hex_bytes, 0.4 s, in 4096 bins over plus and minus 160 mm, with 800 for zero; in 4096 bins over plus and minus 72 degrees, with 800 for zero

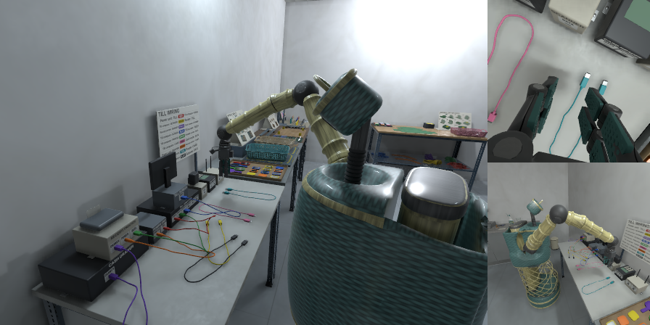R -98 514 1382, 0 100 0, 16 0 99, 42. Base. Camera 1474, 1 31 95, 100 -2 0

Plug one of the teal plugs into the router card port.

712B8FA7D7F37FE7E6A02800800800
